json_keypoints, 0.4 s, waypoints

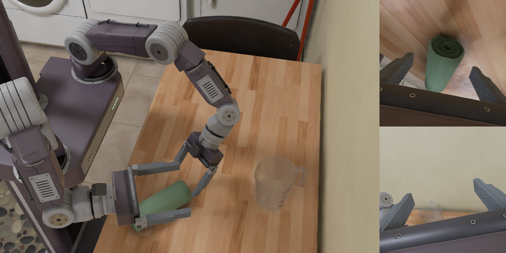R 445 -243 363, 90 42 -7, 42 -91 -5, 110. L 405 -35 85, -39 -42 -82, 73 -68 0, 104. Camera 590 -735 1160, -15 64 -75, 98 22 -1
{"right": {"points": [337.1, -294.0, 371.0, 418.0, -184.1, 365.8, 472.9, -301.8, 359.3]}, "left": {"points": [451.3, 15.0, 183.3, 450.3, -77.5, 84.8, 359.3, 6.8, 84.7]}}

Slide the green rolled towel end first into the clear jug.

{"right": {"points": [337.3, -294.3, 370.7, 418.1, -184.5, 365.5, 473.0, -302.1, 359.2]}, "left": {"points": [422.5, -15.9, 120.6, 421.6, -109.1, 22.8, 330.6, -24.8, 22.0]}}
